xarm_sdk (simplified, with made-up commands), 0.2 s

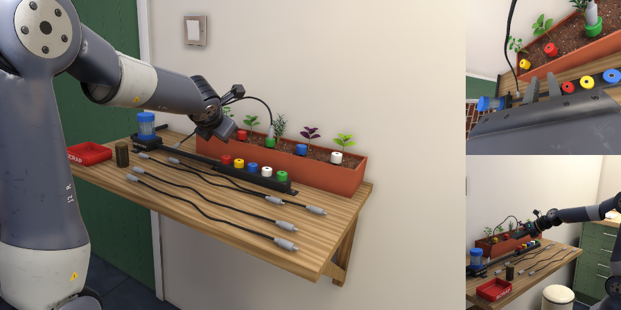R 578 100 951, 76 31 -57, 10 -92 -37, 20. Base. Camera -72 -377 1210, 77 52 -37, 57 -82 4
arm.set_servo_cartesian([578.4, 99.5, 950.8, -146.6, -47.1, -19.8])
arm.set_gripper_position(151)
base.move(0.0, 0.0, 0.0)

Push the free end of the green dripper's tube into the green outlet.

arm.set_servo_cartesian([578.6, 137.8, 941.2, -145.4, -39.4, -26.1])
